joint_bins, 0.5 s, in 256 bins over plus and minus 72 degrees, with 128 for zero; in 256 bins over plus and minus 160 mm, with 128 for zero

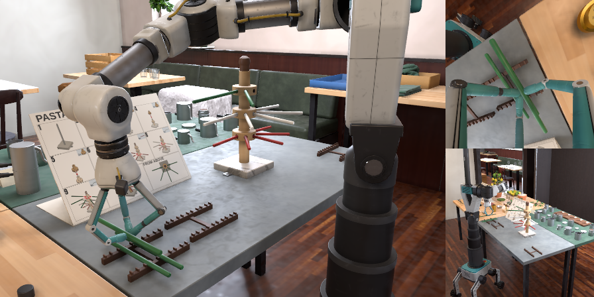R joints 89 -10 -118 64 -80 71 -113, 459 177 48, -4 -11 -99, 99 9 -5, 5, tips 0 -5 167, 13 8 167, -5 2 167. Torso joints 368. Base. Camera 81 817 470, 26 -92 -29, -96 -27 -1

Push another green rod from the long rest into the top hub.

150 154 133 172 133 132 140 0 128 130 127 126 127 127 130 127 126 127 128 128 128
